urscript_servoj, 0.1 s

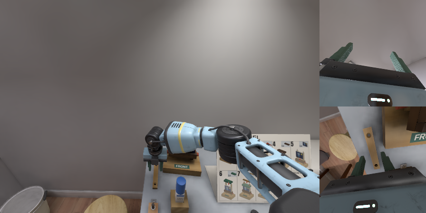R joints 87 28 -97 67 -97 72 67, 554 -209 54, 0 0 -100, -43 -90 -1, 46. L joints 105 31 -19 85 53 -78 50, 579 284 776, 93 -37 -4, 26 70 -66, 110. Torso joints 501. Base. Camera 118 -37 655, 81 -36 -46, -41 -91 0
servoj([1.5101, 0.4836, -1.6932, 1.1730, -1.6965, 1.2515, 1.1727]) # right
rq_move(149) # right
servoj([1.8359, 0.5413, -0.3246, 1.4838, 0.9311, -1.3536, 0.8764]) # left
rq_move(0) # left
set_torso([0.501])
set_base([0.000, 0.000, 0.0000])

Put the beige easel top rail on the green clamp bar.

servoj([1.4761, 0.4668, -1.6991, 1.1350, -1.7091, 1.2188, 1.1589]) # right
